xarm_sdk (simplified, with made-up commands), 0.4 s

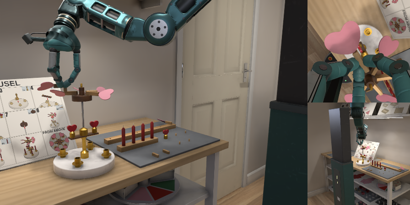R 408 410 1072, 4 4 -100, 56 -83 -2, 4, tips 0 -8 151, 14 8 152, -6 4 151. Base. Camera -368 689 1162, 77 -61 -18, -62 -78 0
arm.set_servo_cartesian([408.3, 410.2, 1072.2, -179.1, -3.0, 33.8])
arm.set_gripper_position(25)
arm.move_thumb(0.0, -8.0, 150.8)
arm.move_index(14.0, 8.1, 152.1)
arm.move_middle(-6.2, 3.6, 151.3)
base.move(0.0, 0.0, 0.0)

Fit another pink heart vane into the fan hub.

arm.set_servo_cartesian([405.1, 402.5, 1070.8, -178.8, -2.4, 35.0])
arm.set_gripper_position(0)
arm.move_thumb(0.0, -2.0, 147.7)
arm.move_index(1.7, 0.5, 145.5)
arm.move_middle(3.3, -1.6, 145.2)
base.move(-0.1, 0.0, 0.0)
